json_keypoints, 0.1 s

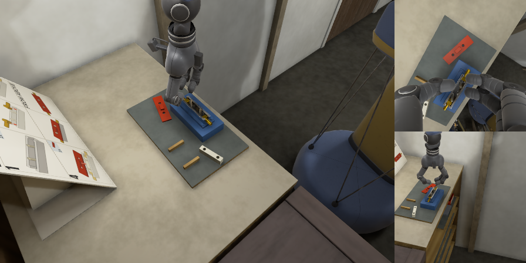R 823 -196 893, 2 -7 -100, -75 -67 3, 18, tips 0 -21 158, 15 19 160, -15 20 160. Base. Camera 998 319 1422, -23 -57 -79, -91 41 -2
{"arm": {"points": [820.2, -186.8, 1012.5, 837.2, -183.1, 892.2, 808.8, -208.5, 893.5], "thumb": [0.0, -21.1, 158.4], "index": [15.2, 19.4, 159.8], "middle": [-15.2, 19.7, 160.1]}, "base": [0.0, 0.0, 0.000]}

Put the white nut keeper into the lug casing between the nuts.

{"arm": {"points": [821.1, -135.7, 1004.0, 838.0, -129.8, 883.7, 807.2, -153.8, 884.6], "thumb": [0.0, -21.6, 158.5], "index": [15.2, 19.9, 159.7], "middle": [-15.2, 20.3, 160.1]}}
